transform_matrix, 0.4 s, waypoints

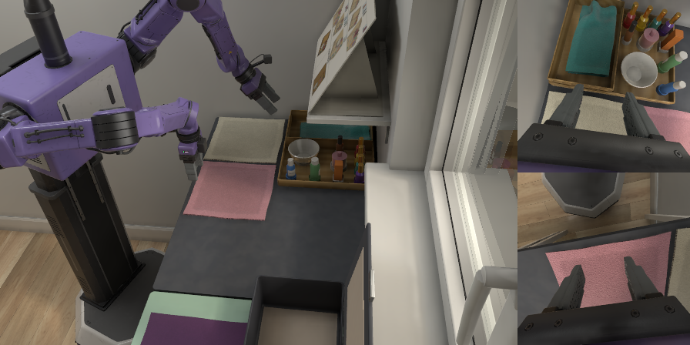R 273 174 842, 0 -1 -100, -35 94 0, 60. L 385 484 924, 57 21 -79, 35 -94 0, 60. Base. Camera 1075 -710 1829, -41 63 -66, 87 49 -7
right matrix: -0.935 -0.354 -0.002 0.273 -0.354 0.935 -0.005 0.174 0.003 -0.004 -1.000 0.842; gripper: 0.060
left matrix: 0.743 0.352 0.569 0.385 0.280 -0.936 0.214 0.484 0.607 0.000 -0.794 0.924; gripper: 0.060
base: 0.000 0.000 0.000

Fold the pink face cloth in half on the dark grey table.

right matrix: -0.936 -0.353 0.001 0.271 -0.353 0.936 -0.001 0.180 -0.001 -0.001 -1.000 0.838
left matrix: 0.918 0.330 0.219 0.428 0.321 -0.944 0.077 0.365 0.232 0.000 -0.973 0.827
